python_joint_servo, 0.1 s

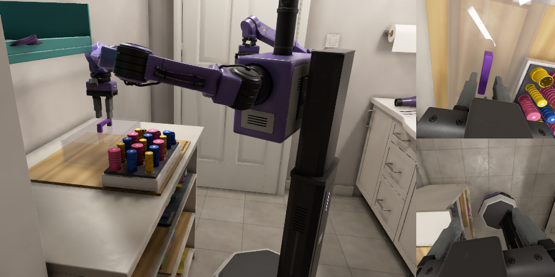R joints 157 89 53 123 46 151 -148, 353 -372 1062, 0 0 -100, -83 -55 0, 94. L joints 109 46 70 77 -43 -104 -4, 590 298 946, 0 0 -100, -91 -42 0, 31. Torso joints 691. Camera -314 1008 1266, 50 -79 -34, -84 -55 4
right.servo_j([2.734, 1.553, 0.930, 2.154, 0.795, 2.639, -2.588])
right.gripper.move(0.094)
left.servo_j([1.897, 0.800, 1.216, 1.351, -0.749, -1.823, -0.064])
left.gripper.move(0.031)
torso.move(0.691)

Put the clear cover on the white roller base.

left.servo_j([1.891, 0.796, 1.216, 1.349, -0.755, -1.815, -0.067])
